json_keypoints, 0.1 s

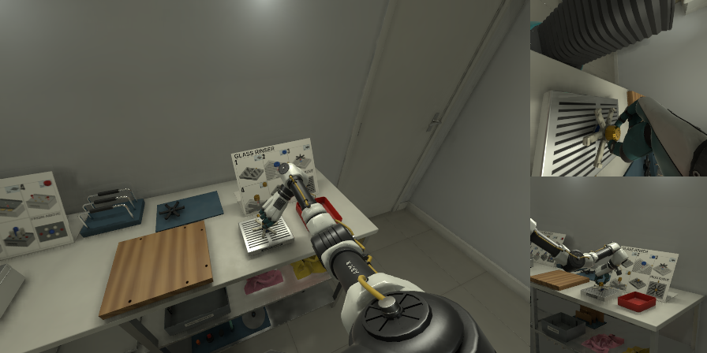R 501 -372 79, 43 26 -87, -52 85 0, 14, tips 14 26 125, 16 65 125, 7 45 63, -10 43 56, -22 42 51. Base. Head -36 36. Camera 65 -56 705, 66 -47 -59, -58 -81 0
{"arm": {"points": [450.1, -403.5, 183.0, 510.2, -387.1, 79.0, 492.3, -357.7, 79.0], "thumb": [14.2, 25.7, 124.6], "index": [16.2, 65.4, 125.5], "middle": [6.6, 44.8, 62.8], "ring": [-10.3, 43.0, 56.1], "little": [-22.3, 42.2, 50.6]}, "base": [0.0, 0.0, 0.000], "head": [-0.622, 0.627]}

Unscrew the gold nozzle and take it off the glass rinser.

{"arm": {"points": [444.9, -393.0, 183.0, 508.2, -391.9, 79.0, 494.2, -353.2, 79.1], "thumb": [15.2, 19.7, 124.6], "index": [16.2, 72.4, 125.5], "middle": [6.6, 43.8, 65.8], "ring": [-10.3, 42.0, 58.1], "little": [-22.3, 41.2, 51.6]}, "base": [0.0, -0.1, 0.000], "head": [-0.620, 0.626]}
